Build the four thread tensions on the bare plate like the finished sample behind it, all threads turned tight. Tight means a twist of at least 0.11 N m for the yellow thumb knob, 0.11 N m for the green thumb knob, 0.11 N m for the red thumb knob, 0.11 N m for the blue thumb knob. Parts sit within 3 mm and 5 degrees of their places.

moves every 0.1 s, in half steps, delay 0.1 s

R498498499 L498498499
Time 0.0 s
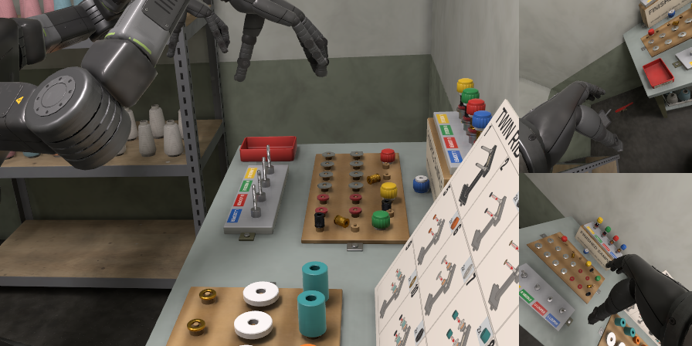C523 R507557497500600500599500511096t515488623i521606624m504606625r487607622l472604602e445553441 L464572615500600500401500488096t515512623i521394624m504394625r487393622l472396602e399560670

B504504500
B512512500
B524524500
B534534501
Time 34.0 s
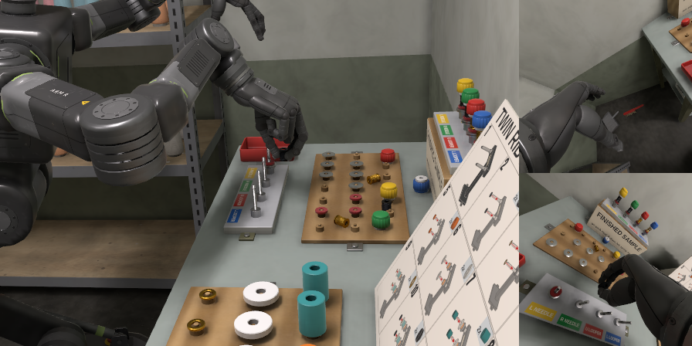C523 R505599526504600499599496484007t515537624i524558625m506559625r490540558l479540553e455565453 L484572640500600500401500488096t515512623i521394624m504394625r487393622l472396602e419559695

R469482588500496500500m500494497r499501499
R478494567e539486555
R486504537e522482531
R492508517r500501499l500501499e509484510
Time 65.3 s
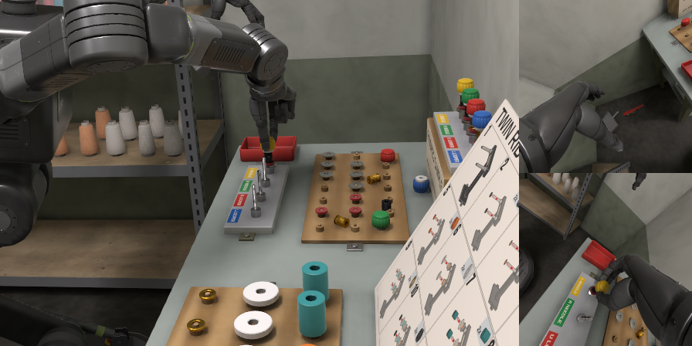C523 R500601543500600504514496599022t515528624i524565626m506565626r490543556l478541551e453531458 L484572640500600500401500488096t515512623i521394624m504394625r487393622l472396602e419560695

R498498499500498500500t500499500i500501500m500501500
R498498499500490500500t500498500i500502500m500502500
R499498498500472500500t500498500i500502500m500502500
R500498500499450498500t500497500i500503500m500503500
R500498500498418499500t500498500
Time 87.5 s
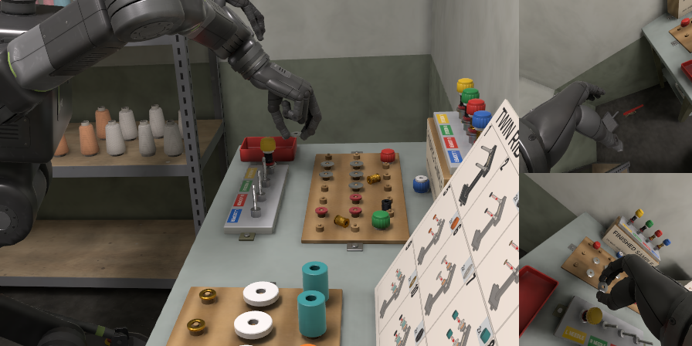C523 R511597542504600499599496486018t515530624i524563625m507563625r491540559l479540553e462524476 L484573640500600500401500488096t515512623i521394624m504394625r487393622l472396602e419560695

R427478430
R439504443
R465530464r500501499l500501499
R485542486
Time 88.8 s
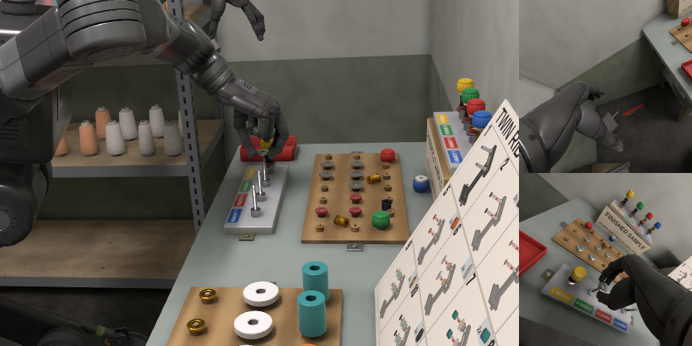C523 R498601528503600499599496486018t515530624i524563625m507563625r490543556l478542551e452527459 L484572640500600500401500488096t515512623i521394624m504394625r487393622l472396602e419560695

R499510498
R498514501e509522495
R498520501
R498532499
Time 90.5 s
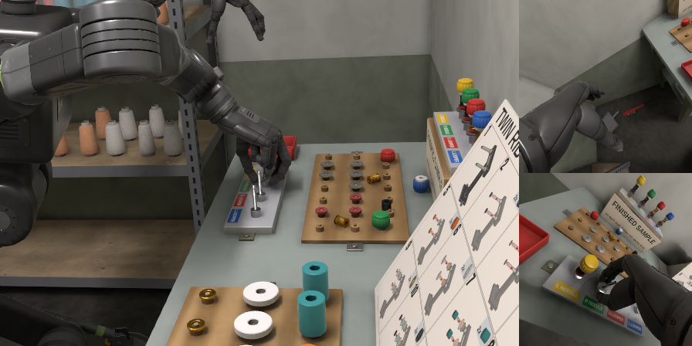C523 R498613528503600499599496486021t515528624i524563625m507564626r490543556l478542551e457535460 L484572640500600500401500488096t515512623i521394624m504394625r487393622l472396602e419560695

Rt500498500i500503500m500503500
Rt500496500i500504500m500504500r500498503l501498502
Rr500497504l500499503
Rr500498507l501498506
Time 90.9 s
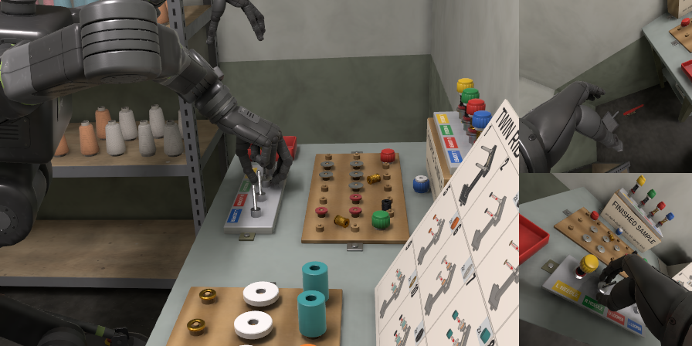C523 R498613528503600499599496486026t515526624i524567625m507568626r490543556l478542551e457535460 L484572640500600500401500488096t515512623i521394624m504394625r487393622l472396602e419560695

Ri500501500r500500504l500499504
Rr500500503
Rr500500502l500500502
hold
Rr500500502
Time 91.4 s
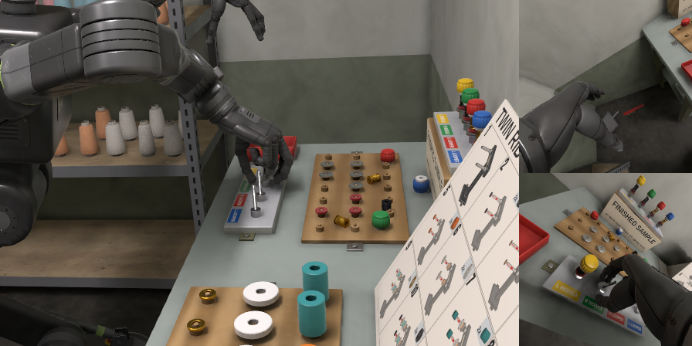C523 R498613528503600499599496486031t515524624i524569625m507570626r490541564l478540558e457535460 L484572640500600500401500488096t515512623i521394624m504394625r487393622l472396602e419560695

Rr500500502l500500501
R498496499t500499500i500502500m500502500
R498486499l500500501
R498472499
R498444501
R505424503l501499501
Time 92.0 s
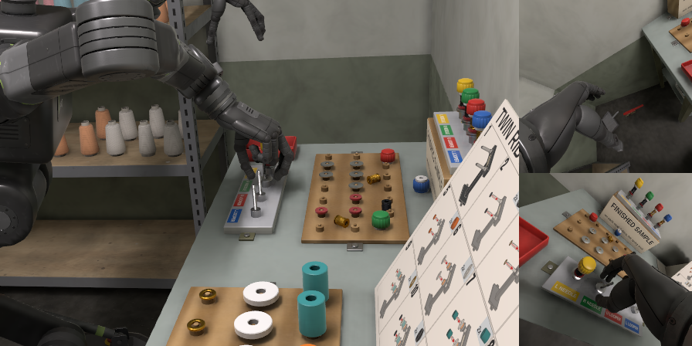C523 R498610528503600499599496486034t514523624i524571625m507572626r490541566l478540559e456535460 L484572640500600500401500488096t515512623i521394624m504394625r487393622l472396602e419560695

R535434513
R572460525e519476536
R598494536
R605514540
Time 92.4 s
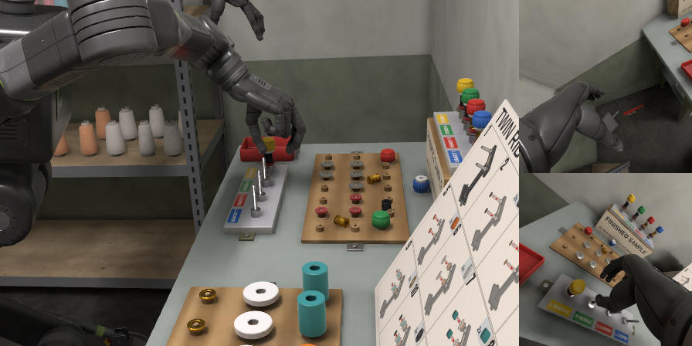C523 R506599531503600499599497486034t514523624i524571625m507572626r490541566l479539560e455529461 L484572640500600500401500488096t515512623i521394624m504394625r487393622l472396602e419560695

R605528540
R603530539
R596530535
R584526532
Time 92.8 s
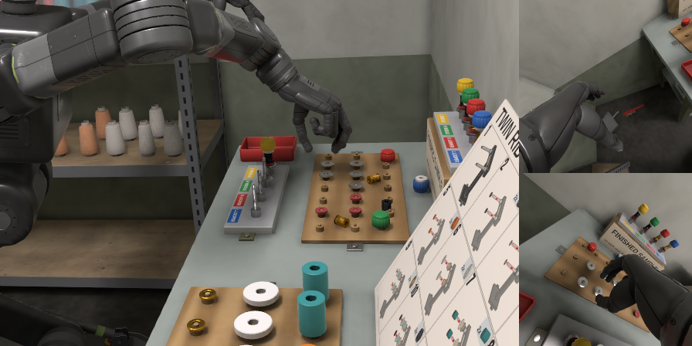C523 R527605539503600499599497486034t514523624i524571625m507572626r490541566l479539560e465532474 L484573640500600500401500488096t515512623i521394624m504394625r487393622l472396602e419560695

R568520526
R551516518e521514542
R530510510e512508526
R516504504
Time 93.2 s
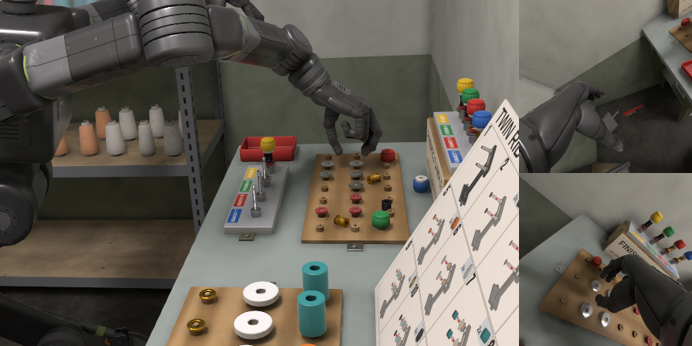C523 R540609544503600499599497486034t514523624i524571625m507572626r490541566l479539560e471537484 L484573640500600500401500488096t515512623i521394624m504394625r487393622l472396602e419560695

hold
hold
hold
R498508499
R498518499
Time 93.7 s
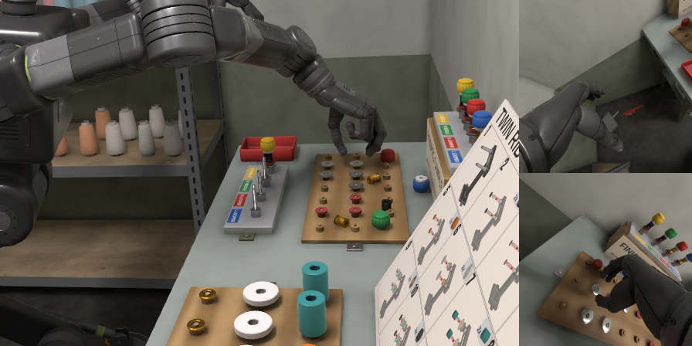C523 R541609545503600499599496486034t514523624i524571625m507572626r490541566l479539560e472537486 L484572640500600500401500488096t515512623i521394624m504394625r487393622l472396602e419560695

R498528499
R499526498
R499520498
R499512498
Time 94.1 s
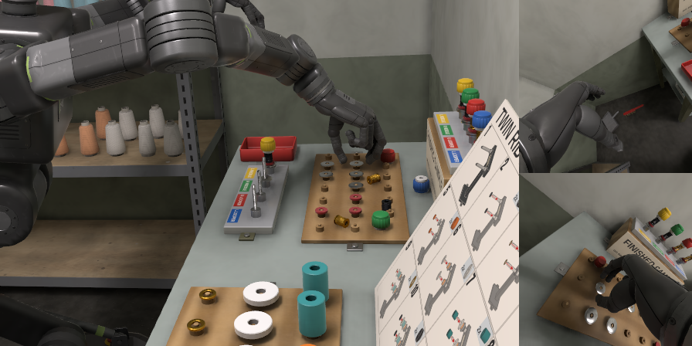C523 R541614545503600499599496486034t514523624i524571625m507572626r490541566l479539560e472540486 L484573640500600500401500488096t515512623i521394624m504394625r487393622l472396602e419560695

R498504499
hold
Rt501499500
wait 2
Rt500505500i500494500m500493499
R498498499502502499500t500511500i500489500m500489499
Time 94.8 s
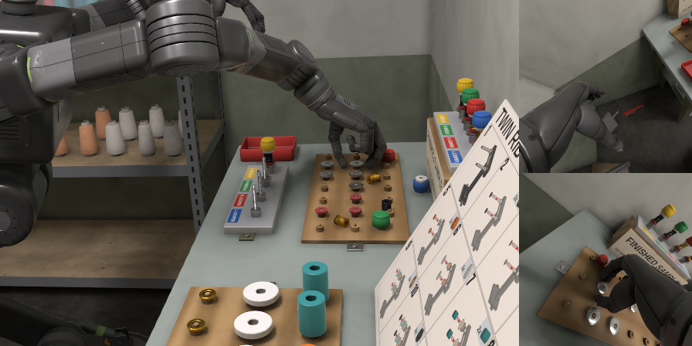C523 R541616545503600499599496486034t515523624i524571625m507572626r490541566l479539560e473541486 L484573640500600500401500488096t515512623i521394624m504394625r487393622l472396602e419560695

Rt501504499i499498499m499497499l500500499
Rt501509498i499496499m499496499r500500498l500500498
Rt501513496i499496498m499494497r500500497l501500497
R499496498i499493499
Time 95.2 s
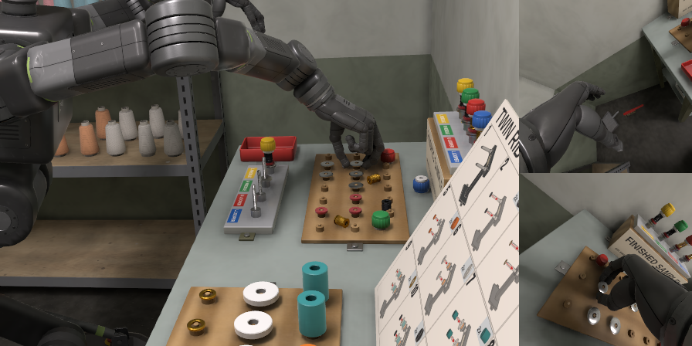C523 R541616545503600500599497485022t515529624i524566625m506566625r490541565l479539559e473541486 L484573640500600500401500488096t515512623i521394624m504394625r487393622l472396602e419560695

R496488499r500500497l501501497
R488478495500498500500r500500497
R467470487t500511497i499494498m500494498l500500498
R441468478r500500497l500500498
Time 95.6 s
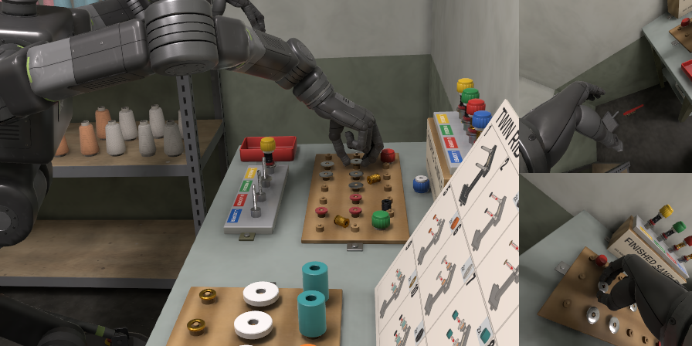C523 R540614545504600500599496485019t515530624i523564625m506564624r490541562l479540556e472540485 L484573640500600500401500488096t515512623i521394624m504394625r487393622l472396602e419560695

R415464466l500500498
R399460461
R391458457r500501498l500501498e451466431
R390458459e449466438
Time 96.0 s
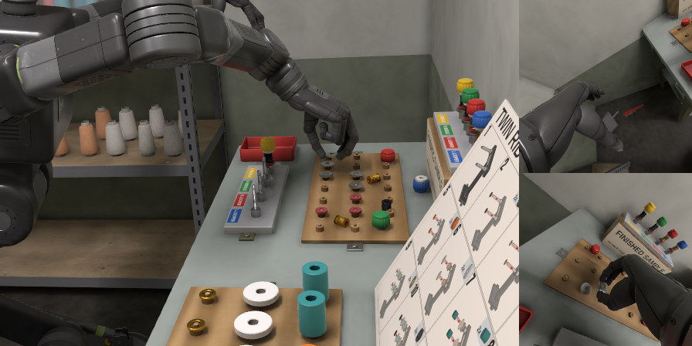C523 R526607539504600500599496486019t515530624i523564625m506564624r491540559l479540553e466534475 L484572640500600500401500488096t515512623i521394624m504394625r487393622l472396602e419560695

R395462460
R401468462t499512497r499501498l500501499
R416480468
R434488475
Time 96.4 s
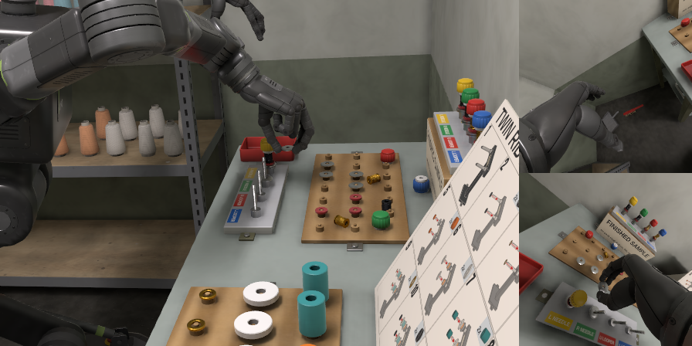C523 R506600532504600500599496486019t515530624i523564625m506564624r490541557l479541552e456529463 L484572640500600500401500488096t515512623i521394624m504394625r487393622l472396602e419560695

R461500487
R483506492
R495508497
hold
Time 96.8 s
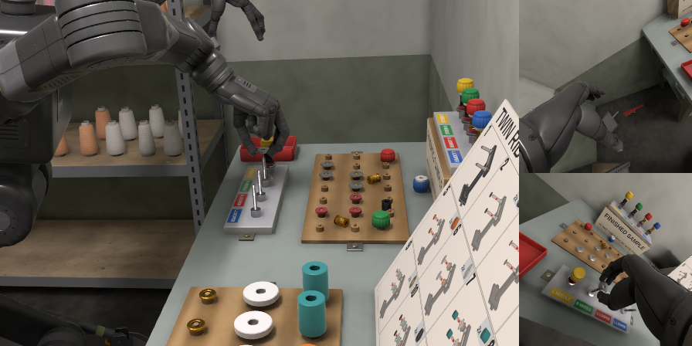C523 R497600528504600500599496486019t514530624i523564625m506564624r490542556l478541551e452530458 L484572640500600500401500488096t515512623i521394624m504394625r487393622l472396602e419560695

hold
hold
R498502501
R498506501
R498510501
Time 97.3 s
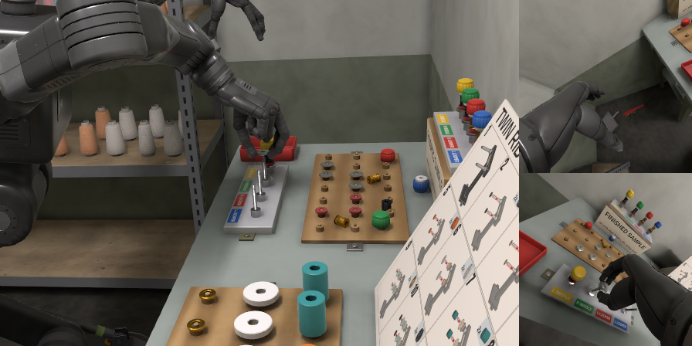C523 R497601528503600500599497486019t514530624i523564625m506564624r490542556l478541551e452530458 L484572640500600500401500488096t515512623i521394624m504394625r487393622l472396602e419560695

R498512501
R498524501
R498534501
R498542501e516516512
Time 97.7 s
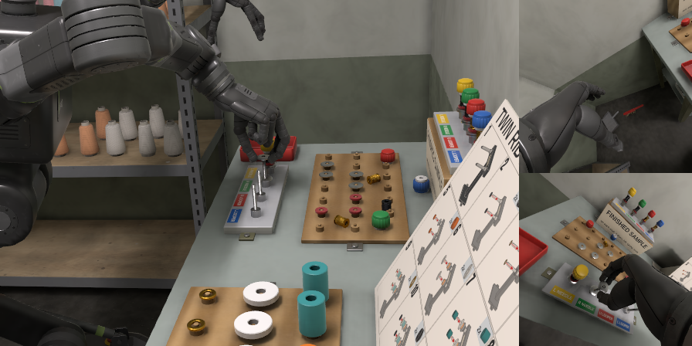C523 R498604529503600500599497486019t514530624i523564625m506564624r490542556l478541551e454532458 L484572640500600500401500488096t515512623i521394624m504394625r487393622l472396602e419560695

R498538501e513510509
R498526501e510510505
R498512499e505510503
R498504499t502511497r500501500e502506501
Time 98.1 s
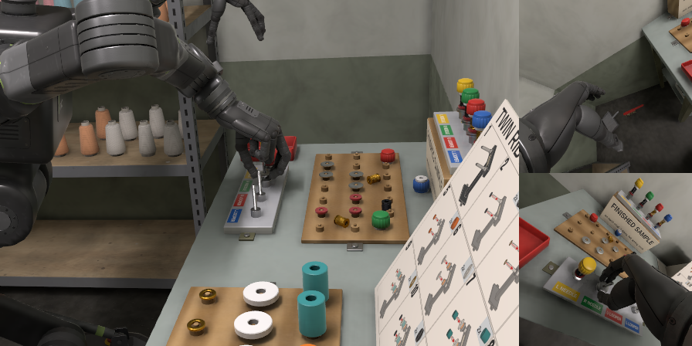C523 R497611529503600500599497486019t513530624i523564625m506564625r490542556l478541551e456534460 L484572640500600500401500488096t515512623i521394624m504394625r487393622l472396602e419560695

Re501500502
hold
hold
hold
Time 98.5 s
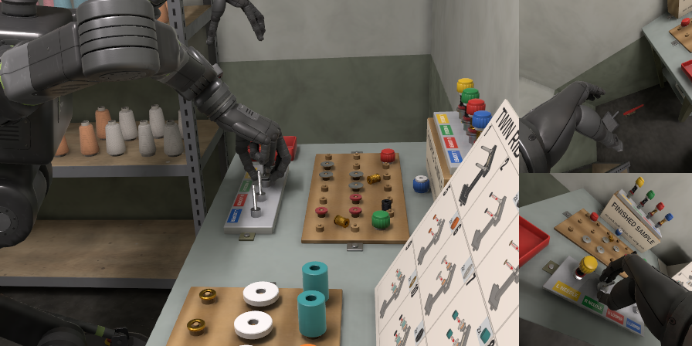C523 R497612529503600500599497486019t514530624i523563625m506564625r490543556l478541551e456535460 L484573640500600500401500488096t515512623i521394624m504394625r487393622l472396602e419560695

Rt501506498i500497499m500497499
R498498501500498500500t499500500i500499500m500499500
Rt500499500i500501500m500501500
Rt500498500i500502500m500502500
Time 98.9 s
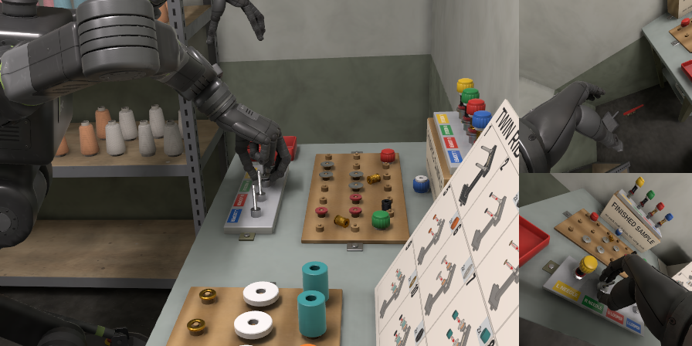C523 R497612529503600500599497486020t514530624i524564625m506565625r490543556l478541551e456534460 L484572640500600500401500488096t515512623i521394624m504394625r487393622l472396602e419560695

Rt500498500i500503500m500502500
R499496498t500497500i500503500m500503500
R499486498i500502500
R499470498499502498500t501497500r500498502l500499502
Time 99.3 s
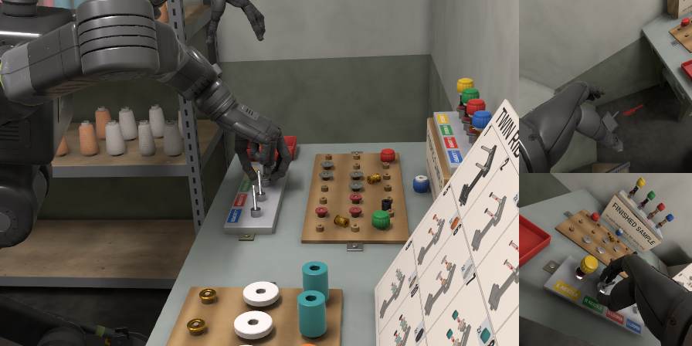C523 R497612529503600500599497487025t514527624i524567625m506567625r490543556l478541551e456534460 L484572640500600500401500488096t515512623i521394624m504394625r487393622l472396602e419560695

R498442501i500501500m500501500r500499504l500498505
R501422498i500502500l500499504
R525424484r500499506
R551446468l501500502
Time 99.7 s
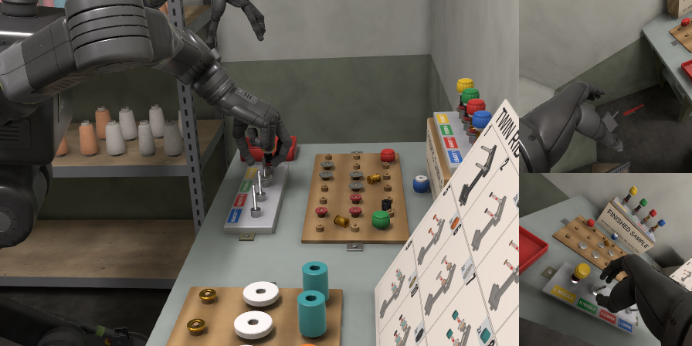C523 R498603529504600499599496486029t514524624i524568625m506569625r490541560l478540555e453531459 L484572640500600500401500488096t515512623i521394624m504394625r487393622l472396602e419560695

R578484454m501501500r500499505
R591516448r500500502e501520489
R596538445r500500502l500500502e509524495
R596542445500500500500e515526502
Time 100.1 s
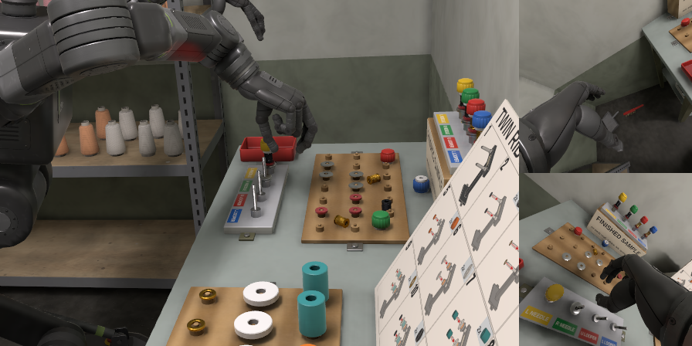C523 R511598521503600499599496486030t515524624i524569625m506570625r490540565l479540557e451532455 L484573640500600500401500488096t515512623i521394624m504394625r487393622l472396602e419560695

R587542449l500500502e518544499
R580536454e518546499
R564530463
R548520471
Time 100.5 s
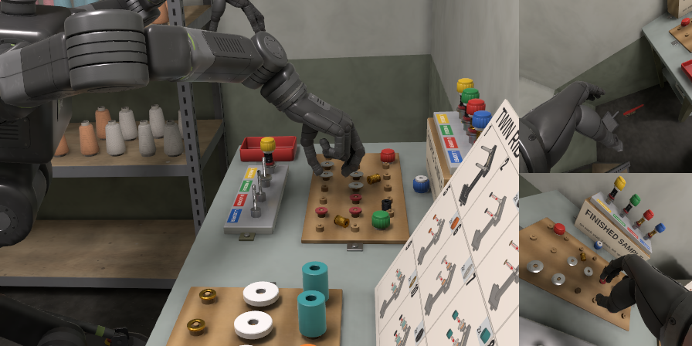C523 R529606512503600499599497486030t515524624i524569625m507570625r490540566l478540559e454538455 L484573640500600500401500488096t515512623i521394624m504394625r487393622l472396602e419560695

R527512484
R512504492
R503500497
hold
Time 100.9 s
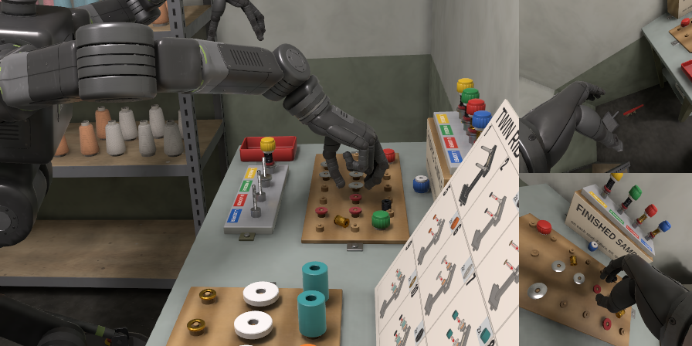C523 R536609507503600500599497486030t515524624i524570625m507570625r490540566l478540559e455541456 L484572640500600500401500488096t515512623i521394624m504394625r487393622l472396602e419560695

hold
R498498501
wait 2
R498508501i500499500m500499500
R498518501t501503500i500500501
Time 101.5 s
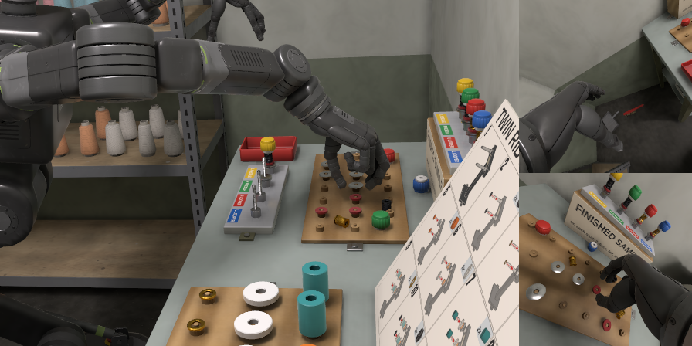C523 R536609507503600499599497486030t515524624i524569625m507570625r490540566l478540559e455541456 L484572640500600500401500488096t515512623i521394624m504394625r487393622l472396602e419560695

R498526501t500501500
R498526501t501503500m500499500
R498520499t500499501i500499500
R498510499
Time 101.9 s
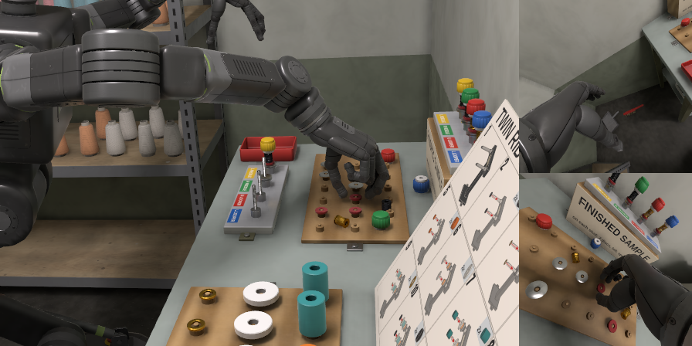C523 R536614508503600499599497486028t515526624i524570626m507569625r490540566l478540559e456543457 L484572640500600500401500488096t515512623i521394624m504394625r487393622l472396602e419560695

R498502499t500498500
hold
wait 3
Rt500505500i500494499m500495500
R498498501500502500500t500511500i500489499m500489500
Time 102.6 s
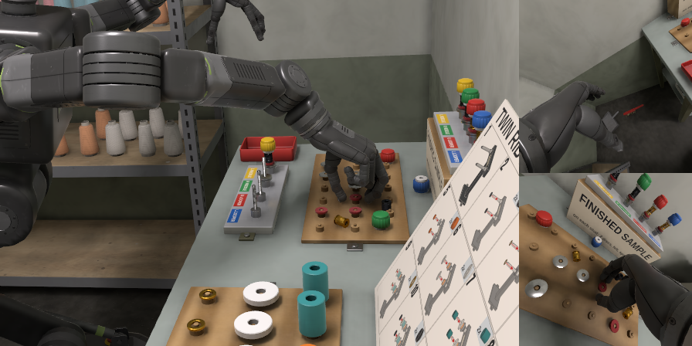C523 R536615507503600499599497486029t515525624i524569626m507568625r490540566l478540559e456544457 L484572640500600500401500488096t515512623i521394624m504394625r487393622l472396602e419560695

Rt500503500i500498500m500499500
Rt501507498i499497499m499498499r500500498l501500499
Rt501511496i499495498m499496497r500500497l501500497
R498496499t501514496i499492498m499493498
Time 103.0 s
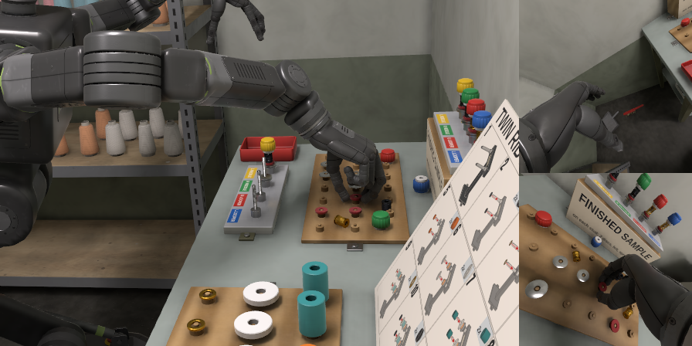C523 R536615508503600499599497485018t515530624i524563625m507564625r490540566l479540559e457544457 L484572640500600500401500488096t515512623i521394624m504394625r487393622l472396602e419560695

R498488499t500507498i500495499m500496499r500500497
R494476502500498500500t500506499r500500497l500500498
R479464512l500500498
R455458524t501507498r500500497l500501498
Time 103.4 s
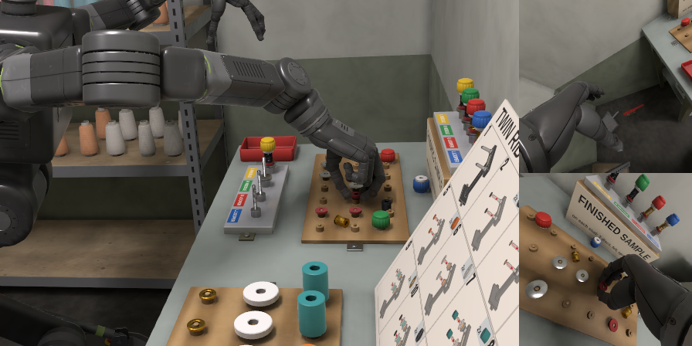C523 R535614508503600499599497485014t515533623i524561625m506562625r490540562l479540556e456543456 L484572640500600500401500488096t515512623i521394624m504394625r487393622l472396602e419560695

R428456538e481474491
R412456547t501509498i499495499m500496499r500501497l500501498e480472489
R401460554500500500500t501510497m500495498l500501498e486474496
R399462554t501511497i499494499m500494498r500501498e490472501
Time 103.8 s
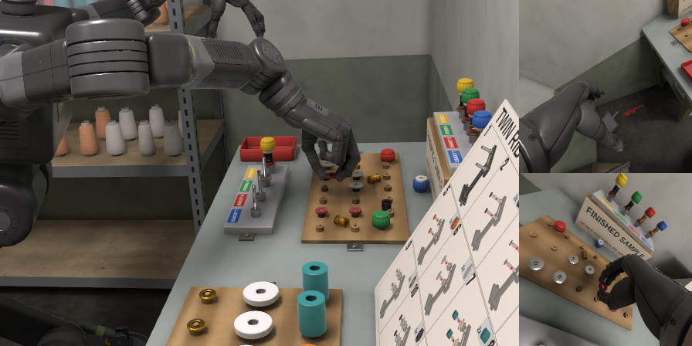C523 R524606514504600500599496486014t515533623i524561625m506562625r490540559l479541554e453539454 L484572640500600500401500488096t515512623i521394624m504394625r487393622l472396602e419560695

R403466553r500501498l500501498
R408474550t501512497i498493498
R424484541m500494498r499501499
R442494529
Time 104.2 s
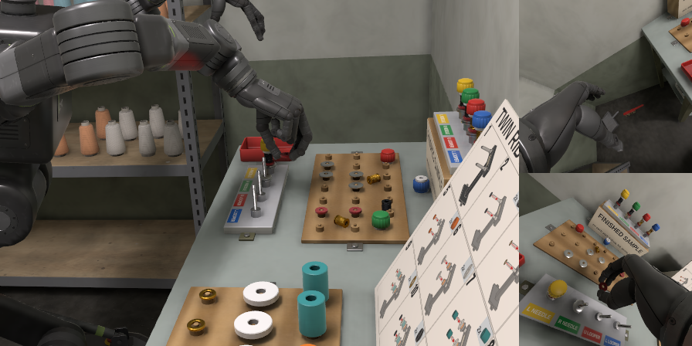C523 R505600524504600499599496486013t515533624i524561625m506562625r490541557l478542551e451534455 L484572640500600500401500488096t515512623i521394624m504394625r487393622l472396602e419560695

R465502516t501510497i499495498m500495498r499502499
R483506507t500508498i500496499
R496506501
Ri499496499
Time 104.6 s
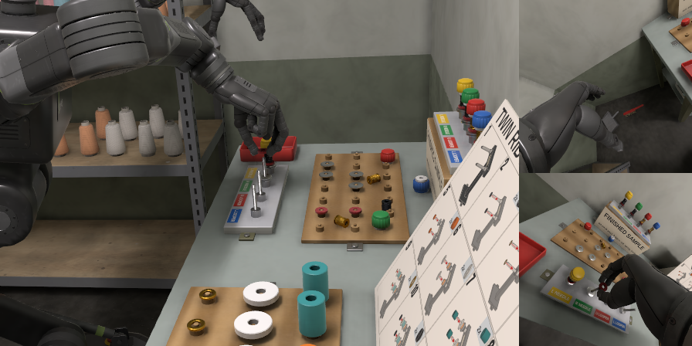C523 R497600528504600499599496486013t515533624i524561625m506562625r490543556l478542551e453533457 L484572640500600500401500488096t515512623i521394624m504394625r487393622l472396602e419560695

Rm500496499
hold
hold
R498502501
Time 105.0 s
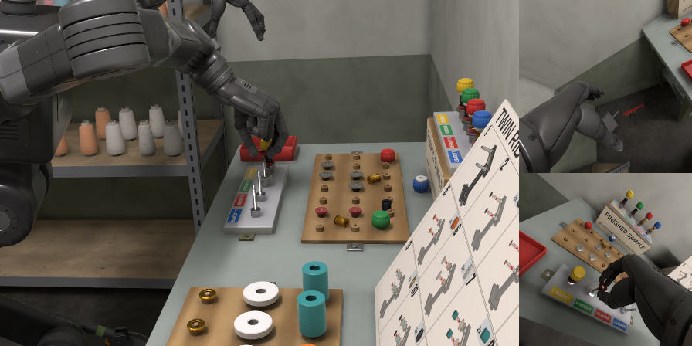C523 R498600528503600499599497486014t515533624i523561625m506562625r489543556l478542551e453533457 L484572640500600500401500488096t515512623i521394624m504394625r487393622l472396602e419560695

R498508501
R498510501
R498512499
R498518499
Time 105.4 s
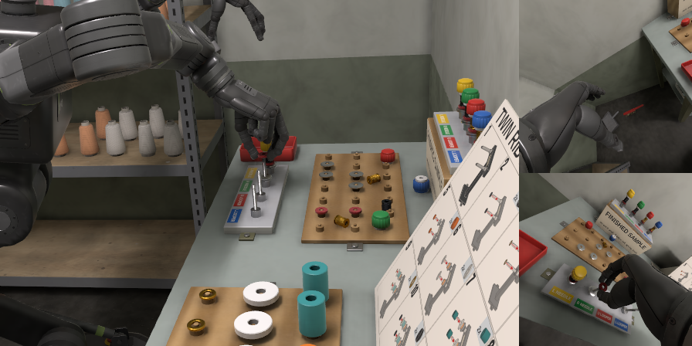C523 R498602528503600499599496486014t515533624i523561625m506562625r489543556l478542551e453534457 L484572640500600500401500488096t515512623i521394624m504394625r487393622l472396602e419560695

R498526499
R498532501
R498534501
R498524501
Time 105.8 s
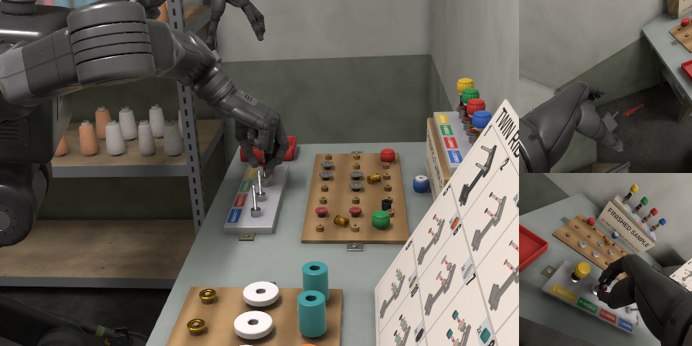C523 R497606528503600499599497486014t515533624i523561625m506562625r489543556l478542551e455536458 L484572640500600500401500488096t515512623i521394624m504394625r487393622l472396602e419560695

R499514498
Rt502508498m500495498
hold
R498500499t502510497i499495498
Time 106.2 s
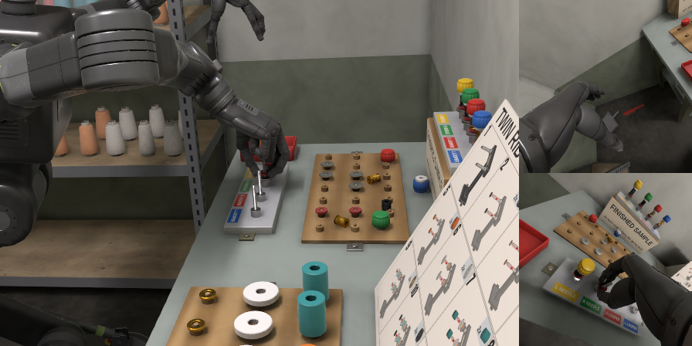C523 R498610528504600499599496486014t515532624i523561625m506562625r489543556l478542551e456538458 L484572640500600500401500488096t515512623i521394624m504394625r487393622l472396602e419560695

hold
Rt501512496m500495498
Rt500506498i500497499m500497499
R498500499500498500500t500499500i500500501m500499500
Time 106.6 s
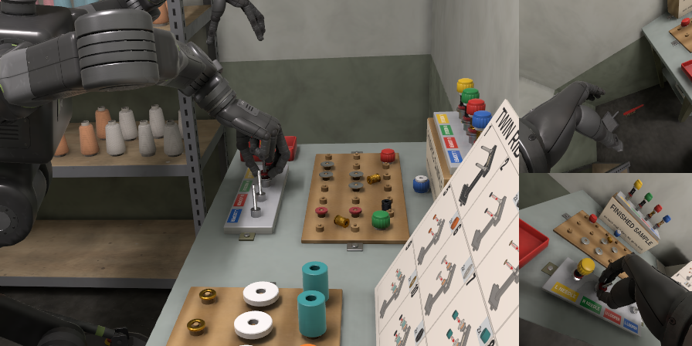C523 R498610528504600499599496486014t516533624i523560625m506562625r489543556l478542551e456538458 L484573640500600500401500488096t515512623i521394624m504394625r487393622l472396602e419560695

Ri500501500m500501500
Rt500498500i500502500m500502500
Rt500498500i500502499m500503500
Rt500497500i500503500m500504500
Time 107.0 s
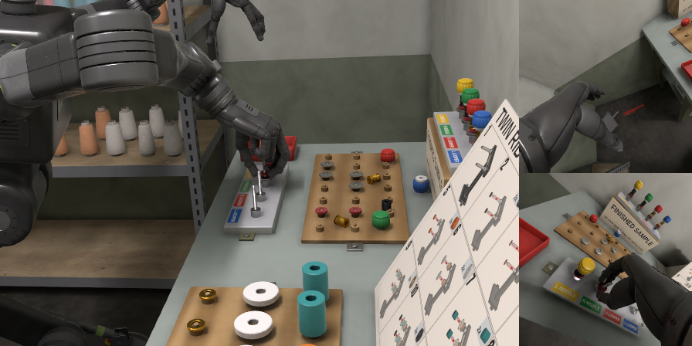C523 R498610528504600499599496487017t516530624i524562625m506563625r489543556l478542551e456538458 L484572640500600500401500488096t515512623i521394624m504394625r487393622l472396602e419560695

R498492501t500496500i500504500m500505500
R498480501500502500500t500497500m500503500r500498502l500499502
R498456501r500499504l500499503e489472499
R500428500i500501500r500498507l501498506
